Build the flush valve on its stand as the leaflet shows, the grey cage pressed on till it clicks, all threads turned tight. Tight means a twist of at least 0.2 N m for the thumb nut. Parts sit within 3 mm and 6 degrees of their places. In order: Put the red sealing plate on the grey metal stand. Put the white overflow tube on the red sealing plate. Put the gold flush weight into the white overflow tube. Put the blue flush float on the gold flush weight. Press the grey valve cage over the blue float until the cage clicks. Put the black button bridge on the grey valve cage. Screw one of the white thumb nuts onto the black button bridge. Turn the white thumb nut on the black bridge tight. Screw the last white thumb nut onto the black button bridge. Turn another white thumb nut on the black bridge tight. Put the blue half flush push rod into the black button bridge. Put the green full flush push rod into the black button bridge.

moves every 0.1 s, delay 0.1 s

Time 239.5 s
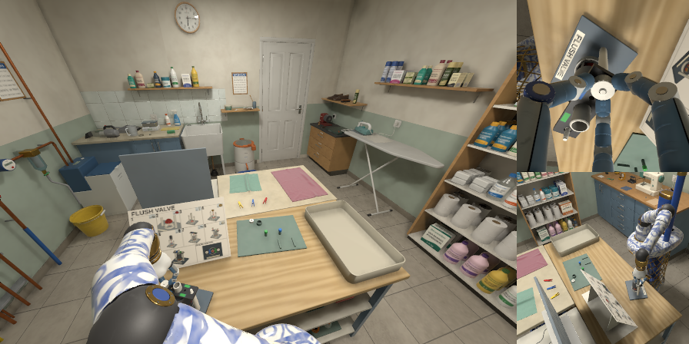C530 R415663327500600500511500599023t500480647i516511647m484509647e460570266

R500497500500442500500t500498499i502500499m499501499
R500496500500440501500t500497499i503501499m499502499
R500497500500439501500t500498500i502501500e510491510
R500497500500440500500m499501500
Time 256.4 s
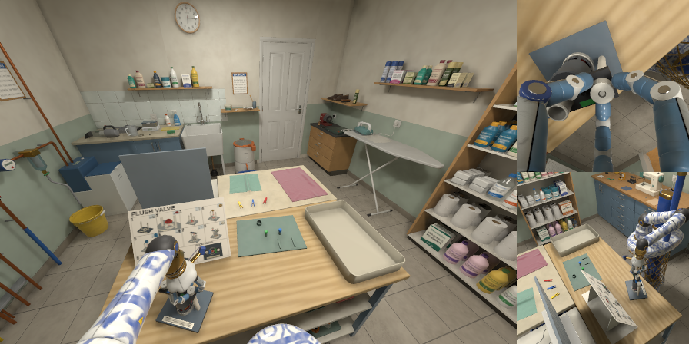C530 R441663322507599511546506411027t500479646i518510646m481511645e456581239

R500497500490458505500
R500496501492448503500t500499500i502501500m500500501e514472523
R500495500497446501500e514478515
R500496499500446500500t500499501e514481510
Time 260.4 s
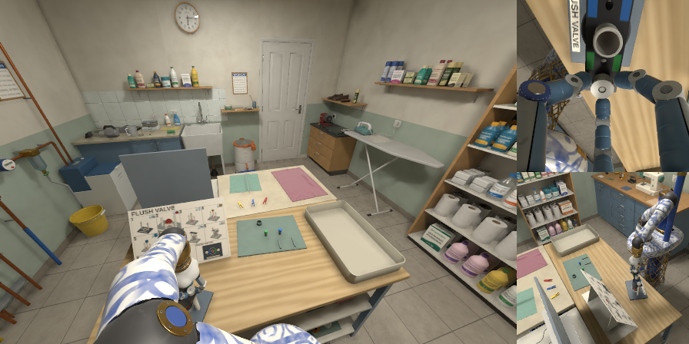C530 R441662322500600502552499586027t500479647i519511647m482511647e472558258

R500501500500493500500t500500499i495497500m505497500
R500500500500521500500t500502499i498499499m502499499
R500501500500543500500t500507497i494496496m507496496e488511487
R500501500499552500500t500511496i488494493m511492493
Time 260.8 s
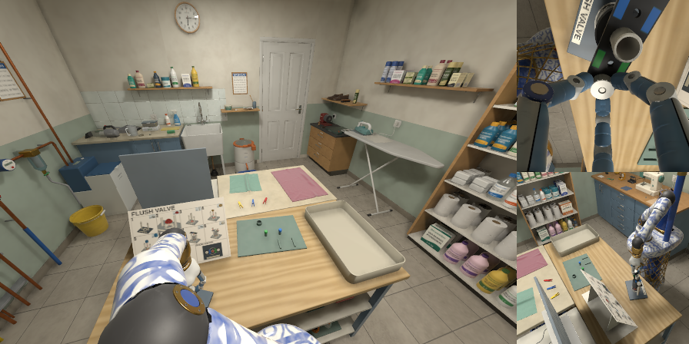C530 R441662322500600502539498592023t500479647i516509648m484510648e473557259

R500500500499554501500t500512495i486494493m514490492e485515485
R500500500500555501500
R500500500500554500500m513490492
R500500500500553500500
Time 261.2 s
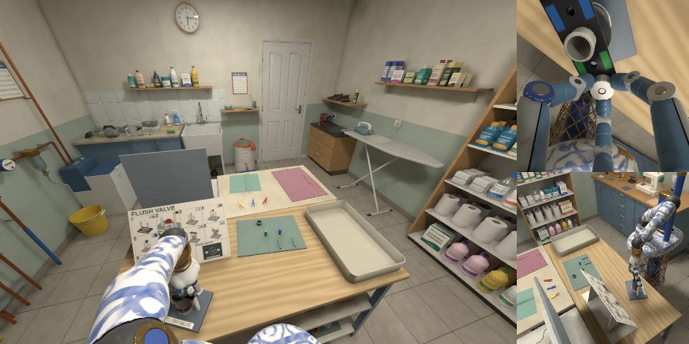C530 R441662322499600501593500537020t500481646i515508646m485510647e466563253

R500499500500554500500m513489492e486518487
R500499500500554500500
R500500500500554500500
R500499500500554500500
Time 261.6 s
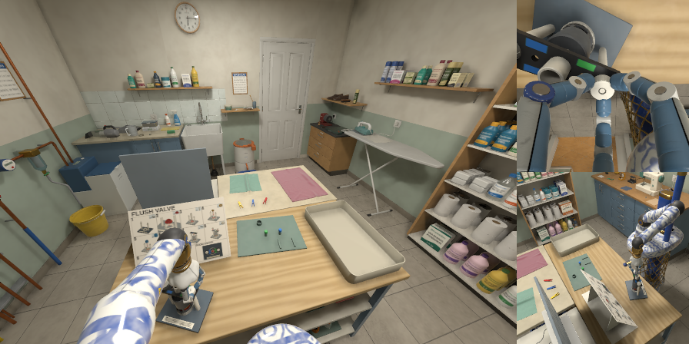C530 R441662322500600502591501459020t500482646i515508646m485510647e461571248

R500499500500550500500t500508496i490495495m510491494e489519492
R500499500500531500500t500503499i497498499m503497499
Rt500499500i501500500m499500500
R500499501t500499500i501501500m499501500
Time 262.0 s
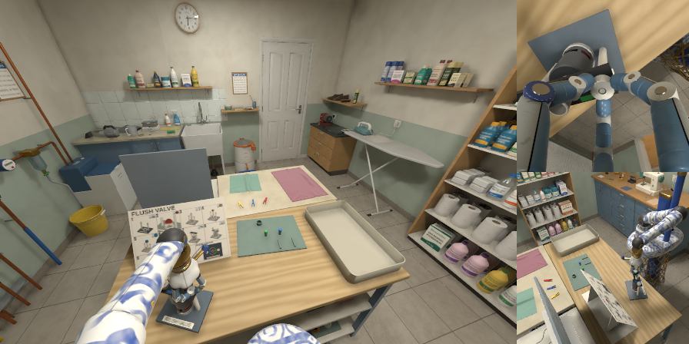C530 R441662322500600502546502411021t500481646i516508646m485510647e457577244

R500499501500500500500t500498500i501501500m498501500
Rt500498500i501501500
Rt500497499i502502499m497501499
hold
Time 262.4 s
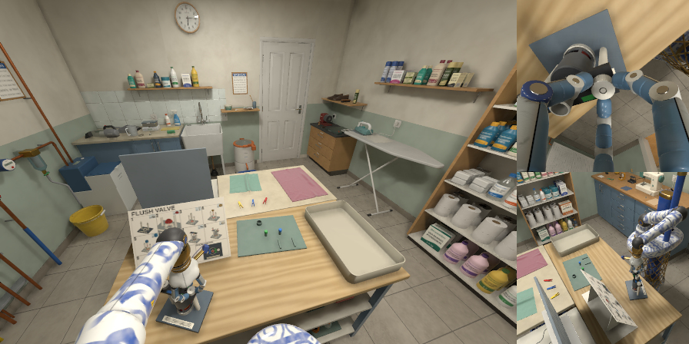C530 R440662322500600502545502411026t500479647i518510647m483512647e457577244

Rt500499500i502501500m497501500
R501500500i502501500m498500500
R501501499
hold
hold
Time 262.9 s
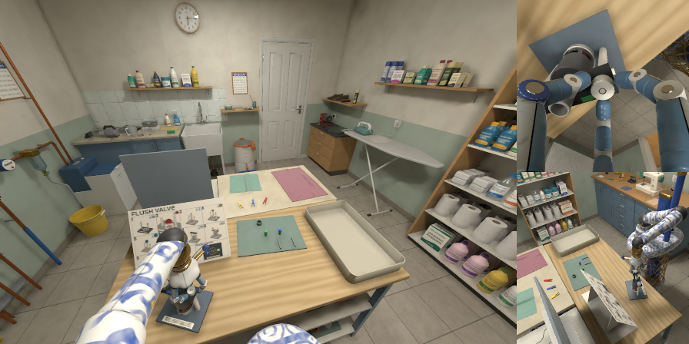C530 R441662322500600502545502411031t500477646i520511646m480512647e457577244

Rt500499500
hold
R500499500499488500500
R501498501499466500500
R501497501500451500500e511482508
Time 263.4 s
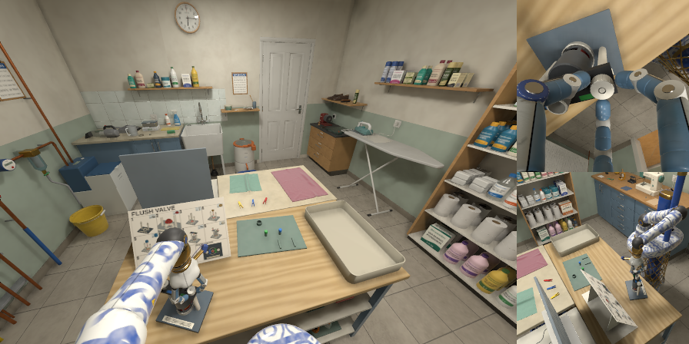C530 R441662322500600501557501418032t500476646i521512646m479512646e457576245

R500496500500446501500
R500497499500446500500e513482509
R500498500500446500500
R500499500500446500500
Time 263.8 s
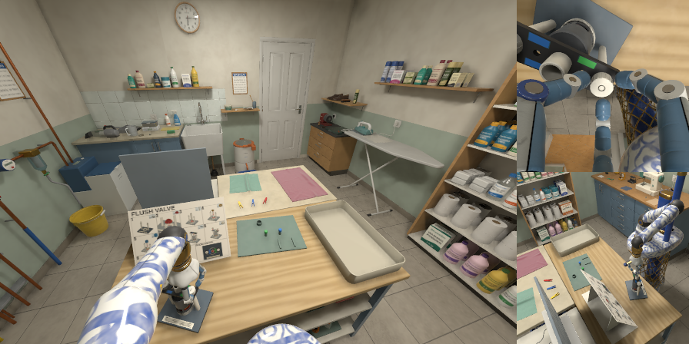C530 R441661322500600501599500483032t500476646i521512646m479512646e462568249

R500500500501446501500e513484511
R501501500501446501500
R500502500501446500500
R500502501500446500500t500505500i497498500m504498500
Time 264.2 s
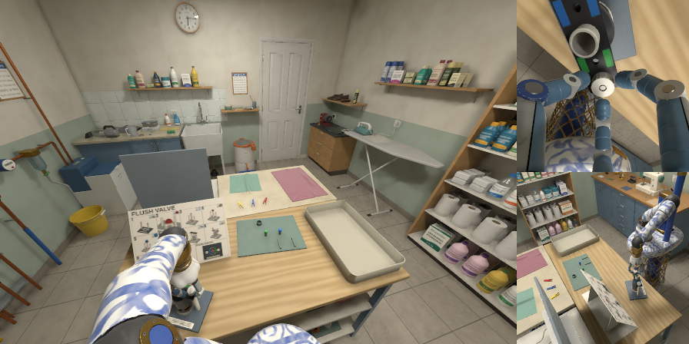C530 R441662322499600501580500560032t500476646i521512646m479512646e468561254

R500502501500446500500e511490514
R500502500500458500500t500505500i497498500m504497500
R500502499500480500500t500499500i496498500m504497500
R501500500500507500500t500499500m504497500
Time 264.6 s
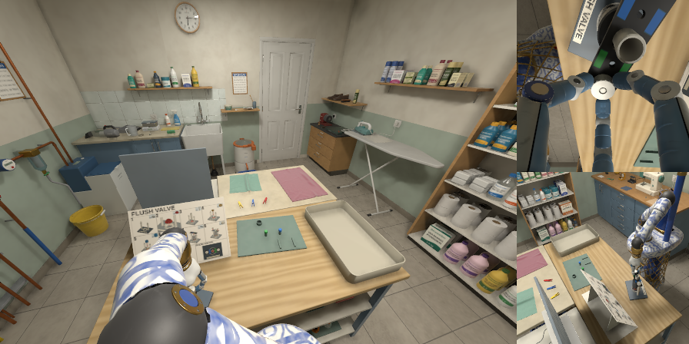C530 R441663322500600501525499597024t500480647i518510646m483510647e473557260

R501500500500534500500t500502500i499500500m501500500
R500500500500550500500t500507498i494498497m506497497
R500500500499554500500t500510496i489495494m511494494e485514485
R500500500500554500500t500512495i487492493m513492493
